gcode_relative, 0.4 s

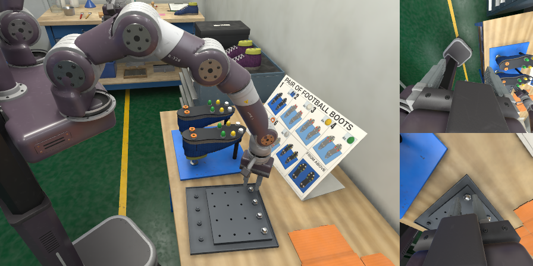R 413 -489 55, 0 0 -100, 34 -94 0, 30. L 371 137 391, 0 0 -100, 57 -82 0, 94. Base. Camera -140 -749 724, 58 53 -62, 69 -72 3

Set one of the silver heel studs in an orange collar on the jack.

T1 G91 G1 X0.5 Y-0.2 Z-2.9
